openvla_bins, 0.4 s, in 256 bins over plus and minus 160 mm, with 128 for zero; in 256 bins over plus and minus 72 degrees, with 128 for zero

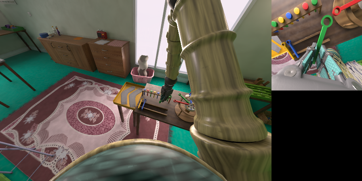R 256 77 836, -1 68 73, 48 64 -60, 11. Base. Head -8 46. Camera 870, 0 -69 -72

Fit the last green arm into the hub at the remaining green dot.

208 141 115 128 165 166 1 128 128 128 128 128
